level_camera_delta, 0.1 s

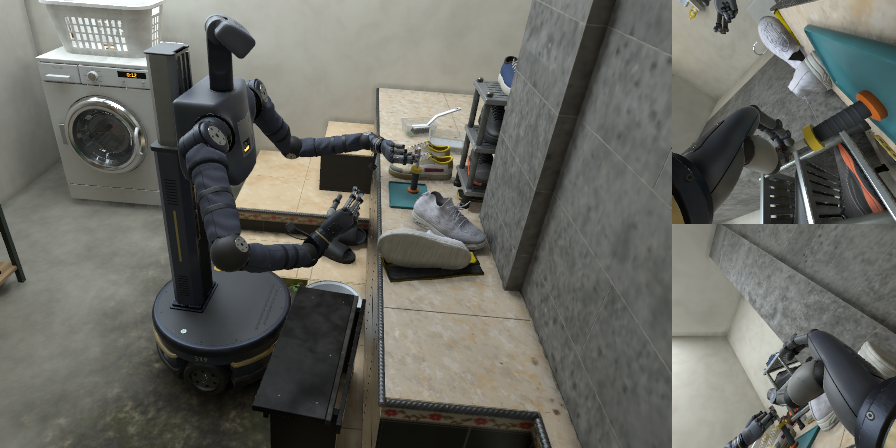R 78 719 1330, 29 -37 88, 67 -58 -46, 56, tips 15 11 125, 23 82 125, 6 82 125, -10 40 66, -21 39 60. L 335 751 1704, 97 -6 -24, 25 6 97, 6, tips 9 -36 123, 24 -52 124, 4 -61 126, -10 -43 56, -22 -42 51. Base. Camera 1564, 3 53 85, 100 -6 0

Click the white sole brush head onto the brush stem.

R501501500500500500501t500499500i500500500m500500500r500500500l500500500 L501502501500500501501t499502500i499498500m498498500r500500500l500500500
